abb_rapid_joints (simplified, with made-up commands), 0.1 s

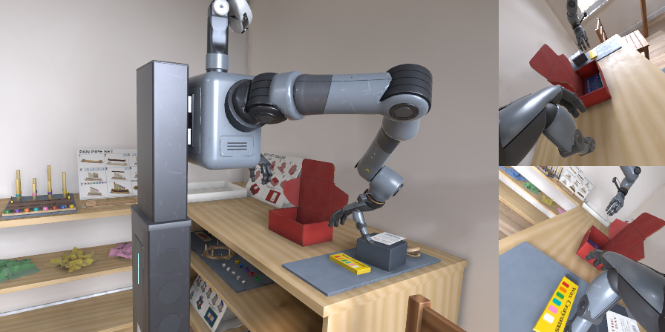R joints 70 77 -99 117 118 -28 -60, 446 -173 868, 1 3 -100, 7 100 3, 96, tips 16 -35 107, 32 128 108, 6 130 109, -20 129 106. L joints 5 89 -17 101 122 -61 -70, 462 414 947, -1 1 -100, -34 94 1, 50, tips 17 -14 123, 27 -80 124, 6 -80 125, -13 -40 67. Torso joints 716. Base. Camera -354 -895 1216, 50 86 -13, 87 -50 3
T_ROB_R: MoveAbsJ [70.5,77.0,-99.0,116.9,118.5,-28.0,-60.3], v10, fine, tool0;
T_ROB_R: g_MoveTo 96.0;
T_ROB_R: Set_thumb [16.5,-35.0,107.5];
T_ROB_R: Set_index [31.6,128.1,107.9];
T_ROB_R: Set_middle [5.6,129.6,109.1];
T_ROB_R: Set_ring [-20.3,129.2,105.7];
T_ROB_L: MoveAbsJ [5.0,89.4,-17.2,101.1,121.9,-61.3,-69.9], v10, fine, tool0;
T_ROB_L: g_MoveTo 50.0;
T_ROB_L: Set_thumb [16.6,-13.7,123.1];
T_ROB_L: Set_index [26.6,-80.1,124.5];
T_ROB_L: Set_middle [5.6,-80.4,124.7];
T_ROB_L: Set_ring [-13.1,-40.1,66.7];
Set_torso [715.6];
Set_base [0.0,0.0,0.0];

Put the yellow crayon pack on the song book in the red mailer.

T_ROB_R: MoveAbsJ [69.9,76.8,-99.1,116.8,118.2,-27.7,-60.7], v50, fine, tool0;
T_ROB_R: Set_thumb [16.6,-35.1,107.5];
T_ROB_R: Set_index [31.8,127.8,107.9];
T_ROB_R: Set_middle [5.6,129.3,109.1];
T_ROB_R: Set_ring [-20.6,129.0,105.7];
T_ROB_L: MoveAbsJ [4.9,89.5,-17.2,101.2,121.9,-61.2,-69.9], v10, fine, tool0;
T_ROB_L: g_MoveTo 49.9;
T_ROB_L: Set_thumb [16.7,-13.9,123.1];
T_ROB_L: Set_index [26.3,-80.3,124.5];
T_ROB_L: Set_middle [5.6,-80.6,124.7];
T_ROB_L: Set_ring [-13.2,-39.7,67.0];
Set_base [-0.1,0.0,0.0];
